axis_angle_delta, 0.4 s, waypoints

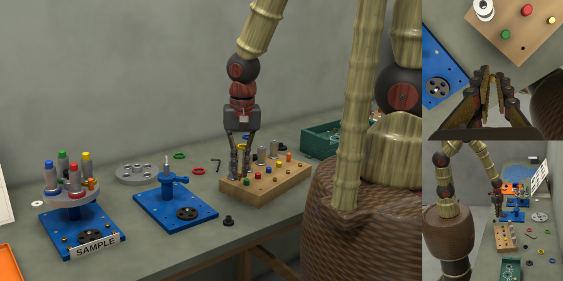R 350 198 119, 0 -1 -100, -40 -91 1, 10. Base. Camera -548 717 618, 84 -40 -37, -43 -90 1

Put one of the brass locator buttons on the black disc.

position: -1.8 16.1 -2.1; rotation: 0.09 0.04 1.00 5.2; gripper: 0.0
